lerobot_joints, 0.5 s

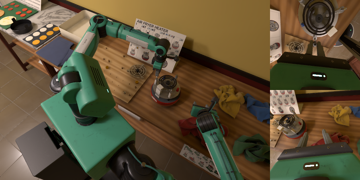R joints 69 69 -68 132 54 -51 39, 568 -217 1101, 69 42 -59, 52 -85 0, 52. L joints 103 32 -101 99 100 -84 2, 585 111 1067, -1 0 -100, -90 -44 1, 15. Torso joints 675. Base. Camera -10 -323 1887, 40 43 -81, 74 -67 1
{"right_j1.pos": 69.0, "right_j2.pos": 68.6, "right_j3.pos": -68.0, "right_j4.pos": 131.6, "right_j5.pos": 54.5, "right_j6.pos": -51.1, "right_j7.pos": 39.5, "right_grip.pos": 47, "left_j1.pos": 102.9, "left_j2.pos": 31.5, "left_j3.pos": -100.8, "left_j4.pos": 99.0, "left_j5.pos": 100.5, "left_j6.pos": -84.2, "left_j7.pos": 2.3, "left_grip.pos": 13, "t1.pos": 675.4, "forward.pos": 0.0, "left.pos": 0.0, "turn_left.pos": 0.0}

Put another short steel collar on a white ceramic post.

{"right_j1.pos": 69.0, "right_j2.pos": 68.6, "right_j3.pos": -68.0, "right_j4.pos": 131.6, "right_j5.pos": 54.5, "right_j6.pos": -51.0, "right_j7.pos": 39.5, "right_grip.pos": 47, "left_j1.pos": 101.9, "left_j2.pos": 31.5, "left_j3.pos": -101.2, "left_j4.pos": 99.2, "left_j5.pos": 99.2, "left_j6.pos": -83.3, "left_j7.pos": 2.1, "left_grip.pos": 0, "t1.pos": 675.5, "forward.pos": 0.1, "left.pos": 0.2, "turn_left.pos": 0.0}
